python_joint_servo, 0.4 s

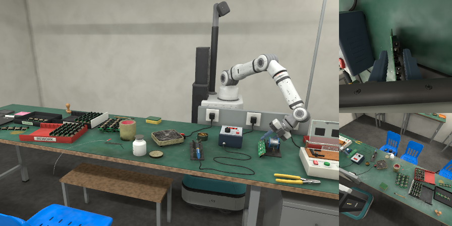R joints 57 63 72 -35 78 55, 269 -545 36, -69 4 -72, 72 -5 -69, 24. Torso joints 466. Base. Camera 54 -1851 569, -23 93 -30, 97 24 0
arm.servo_j([0.989, 1.105, 1.251, -0.607, 1.354, 0.961])
arm.gripper.move(0.024)
torso.move(0.466)
base.move(0.000, 0.000, 0.000)

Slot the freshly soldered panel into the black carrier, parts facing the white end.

arm.servo_j([0.989, 1.103, 1.254, -0.607, 1.353, 0.961])
arm.gripper.move(0.000)
